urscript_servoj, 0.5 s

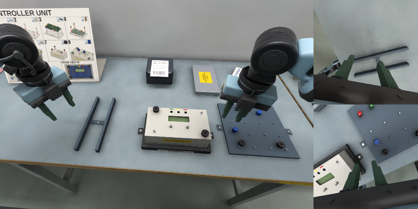R joints 118 45 -88 110 90 -91 83, 480 -197 922, 1 0 -100, -31 -95 -1, 29. L joints 134 61 -109 111 -84 83 -70, 471 319 917, -1 0 -100, 87 -48 -1, 55. Torso joints 392. Base. Head 4 50. Camera 197 6 1291, 64 5 -77, 7 -100 0
servoj([2.0523, 0.7815, -1.5381, 1.9255, 1.5720, -1.5917, 1.4570]) # right
rq_move(188) # right
servoj([2.3329, 1.0592, -1.9062, 1.9403, -1.4741, 1.4439, -1.2245]) # left
rq_move(127) # left
set_torso([0.392])
set_base([0.000, 0.000, 0.0000])
set_head([0.0705, 0.8713])

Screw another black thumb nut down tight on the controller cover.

servoj([2.0351, 1.0282, -1.5655, 1.9900, 1.5495, -1.5572, 0.9071]) # right
rq_move(181) # right
servoj([2.3307, 1.0587, -1.9073, 1.9398, -1.4753, 1.4428, -1.2244]) # left
set_base([0.000, 0.000, -0.0001])
